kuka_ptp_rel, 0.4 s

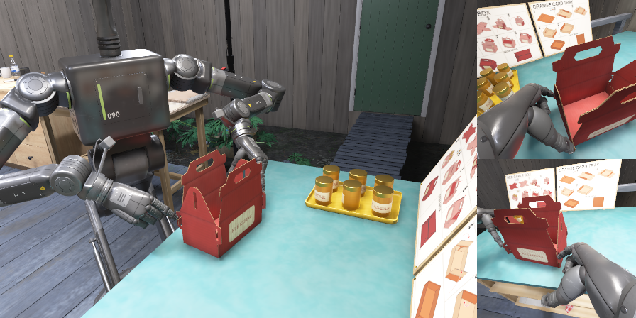R joints 44 48 -53 117 69 -48 46, 411 -45 89, -26 62 -74, 92 38 0, 57, tips 15 -2 124, 15 96 125, 7 44 74, -10 41 66, -21 39 60. L joints 42 66 -53 134 31 -66 100, 431 198 92, 19 -46 -87, -92 -38 0, 72, tips 15 12 123, 15 -106 124, 6 -44 74, -10 -40 66, -21 -39 60. Torso joints 269. Base. Camera 1172 -270 554, -78 48 -40, 54 84 -5

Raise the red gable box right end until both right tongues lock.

R: PTP_REL {A1 -0.02, A2 -0.69, A3 -0.22, A4 0.45, A5 -1.32, A6 -0.37, A7 1.25}
R: GRIP(57.1)
L: GRIP(71.9)
